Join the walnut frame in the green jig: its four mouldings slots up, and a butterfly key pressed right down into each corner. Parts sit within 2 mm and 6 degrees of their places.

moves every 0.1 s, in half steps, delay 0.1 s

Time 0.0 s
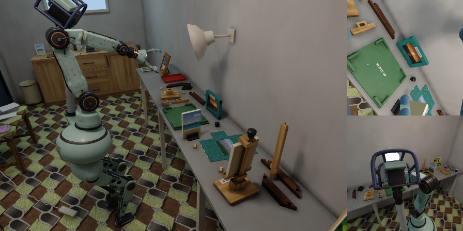C530 R463611629572550548567468433142t500418647i571541647m429541647e348554554

hold
B502502499
B507506495
B515511490
B522516485
B529521480
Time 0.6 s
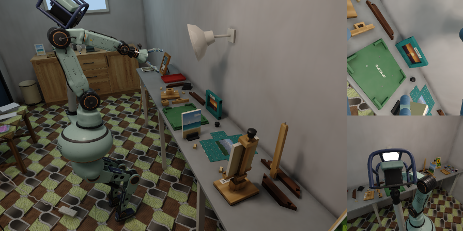C530 R465610631573549547565468431142t500418647i571541647m429541647e349554558

B535525476
B539529473
B543532470
B546533468
B548534468
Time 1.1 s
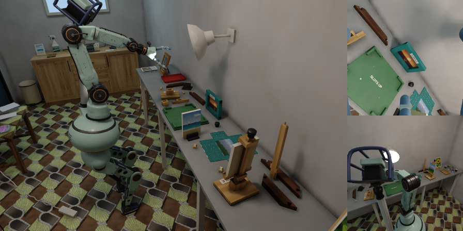C530 R479611646578549539558468425142t500418647i571541647m429541647e356554583

B548534468
B547534468
B545532469
B542530471
B538528474
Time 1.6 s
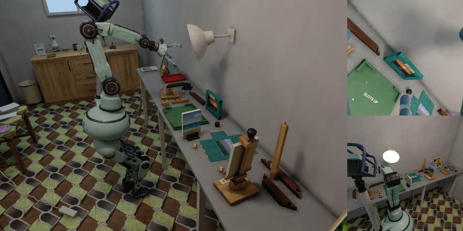C530 R499611662582550529549468419142t500418647i571541647m429541647e369554614

B532524478
B526519482
B520514486
B512509491
B505504496
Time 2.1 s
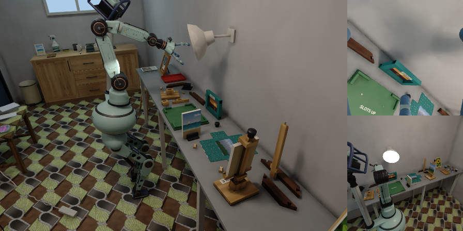C530 R512611670584550523543468415142t500418647i571541647m429541647e379554634

hold
hold
hold
hold
hold
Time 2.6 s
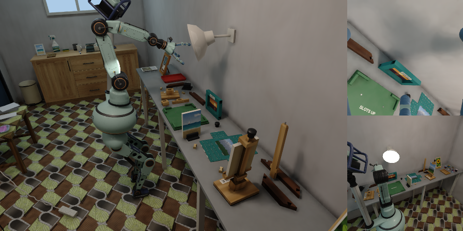C530 R512611670584550523542468415142t500418647i571541647m429541647e380554635

hold
R499518521487488507500t500504500i496498500m504498500
R501536545473476515500t500512500i490494500m510494500
R500552568464464519500i490494500m510494500
R498560583458456521500t500510499i491495499m509495499
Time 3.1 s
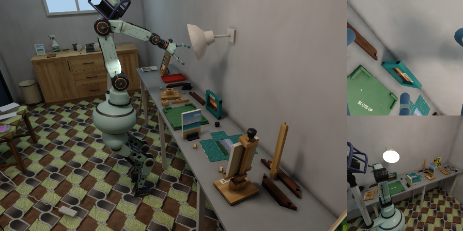C530 R512616677577559525554461426131t500426647i564537647m436537647e384553635

R496562592457448517500t500506500i491495500m509495500
R496562594460446512500t500505500i490495500m510495500
R497562596463444507500t500505500i490494500m510494500
R497562596464444503500t500507500i490494500m510494500
R496560594467442498500t500508500i490494500m510494500
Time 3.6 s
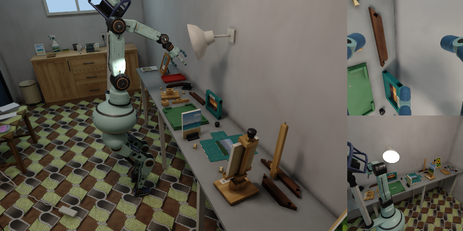C530 R511634702555578530583449479102t500437647i549528647m451529647e406552640

R496562594470440495500t500508500i490494500m510494500
R498560593472442495500t500508500i496498500m504498500
R499560595472442495500t500509500i496498500m504498500
R501562595472442495500t500509500
R498564593472442495500t500499500
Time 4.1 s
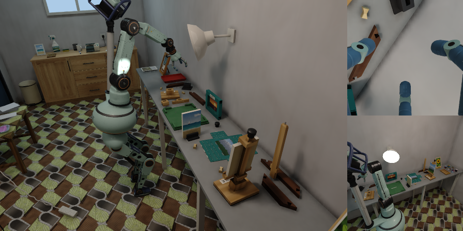C530 R510650728541585532575448541078t500450647i539523647m461523647e425558654

R498564591472442496500t500505499i490494498m510494498
R495566590471440499500t500504500i499499500m501499500
R492568586469440501500t500508499i493496499m507496499
R487570583470438503500t500502501i504502501m496502501
R481576583469436508500
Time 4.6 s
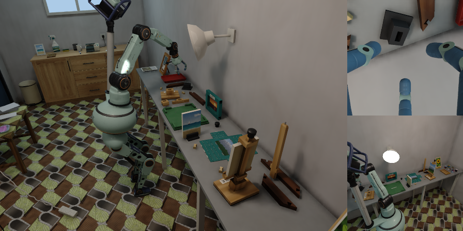C530 R508669752525593526537466586064t500457646i533519646m467519646e440571675

R475576576467438510500t500499500
R470580569468438512500
R466580562469438516500
R471570548475448516500
R479552532484462512500
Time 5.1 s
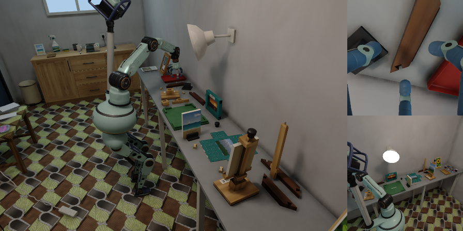C530 R499690771504600505483496598070t500457646i537521647m463521647e450596699

R489528513493478506500
hold
R500498500
hold
hold
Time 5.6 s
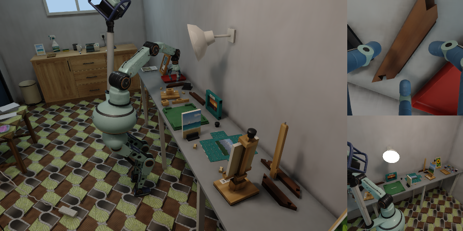C530 R497695773500600500469500595070t500457646i537521647m463521647e451607705

hold
R502520508
R503540514
R502544510
R501534504
R500528500
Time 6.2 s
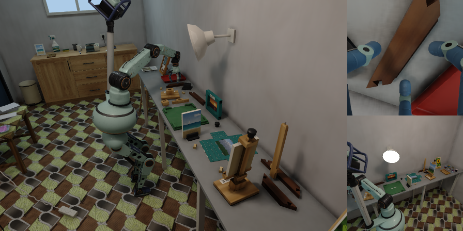C530 R498702775500600500470500595070t500457646i537521647m463521647e452612707

R500526500
R500520500
R500514500
hold
hold
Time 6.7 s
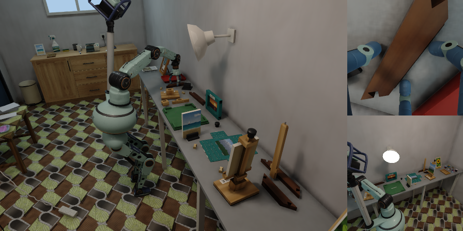C530 R498708775500600500470500595070t500457646i537521647m463521647e452615708

hold
Rt500512501i489494500m511494500
hold
Rt500512500i489494500m511494500
Rt500503498i498497498m502497498
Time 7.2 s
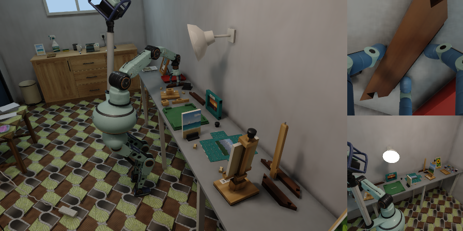C530 R498708775500600500470500595055t500464648i530519648m470519647e452615708

Rt500507497i495494497m505494497
Rt500511496i491491495m509491495
Ri492491496m508491496
Ri494491497m506491497
Rt500510497i496491498m504491498
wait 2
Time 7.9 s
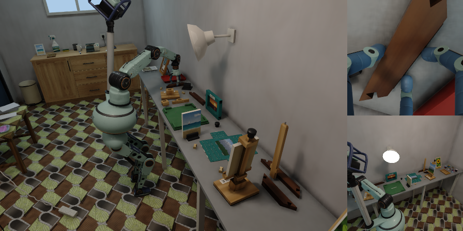C530 R498708775500600500470500595051t500463647i526518646m474518646e452615708

R500472500501504498500t500511497i497491498m503490498
R500440500507512494500
R500412498519526487500
R502402489531542482500i498490498m502491498
R510412467535554485500
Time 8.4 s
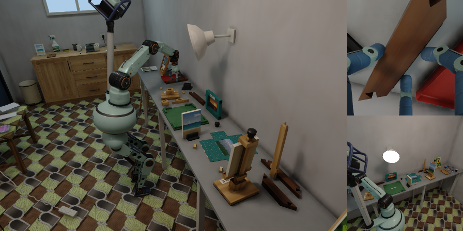C530 R498694775508599510484491598051t500463647i526517646m474517646e450603704

R523434443534562489500
R533456418530566495500i499490498m501490498
R535472401525568502500
R531480391526568504500
R526484389526568504500
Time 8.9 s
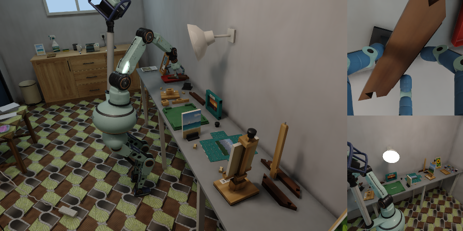C530 R506680756526593528540464584051t500462647i526516646m474516646e444578683

R520486388524568506500
R516486389523570509500
R516488387522572513500
R516488387520570516500
R516490387518570516500
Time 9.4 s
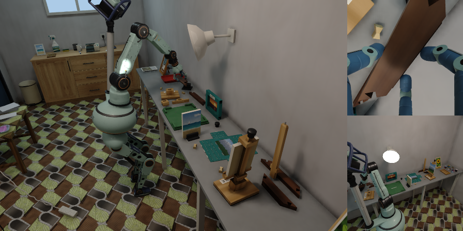C530 R511676725537589528584455531051t500462647i526516646m474516646e439566666

R512494388516572517500
R510498388516572517500
R508502389515572519500
R508510391513572521500
R509518395510570522500
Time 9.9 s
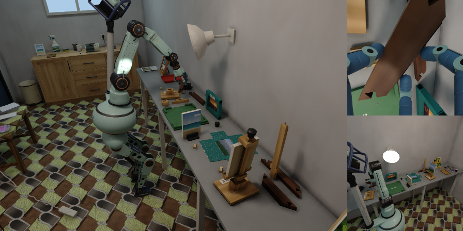C530 R514676694537591518589471464051t500462647i526516646m474516646e434561655

R506528400506570525500
R504536406503570530500
R501546413502568533500
R501552421498564535500
R498550441497552532500
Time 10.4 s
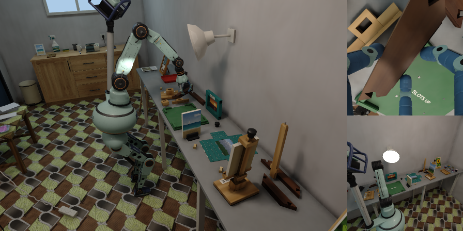C530 R515686668517598504552494415051t500462647i526516646m474516646e441564651

R497542462496536524500
R497524480497520513500
hold
hold
hold
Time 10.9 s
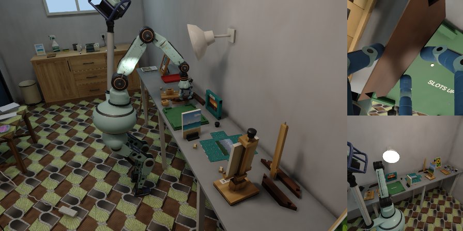C530 R514693660503600500531499405051t500462647i526516646m474516646e452570650

R481504474499500502500
R464510445499500506500
R457514432499500506500
R460516438499500506500
R471520458499500504500
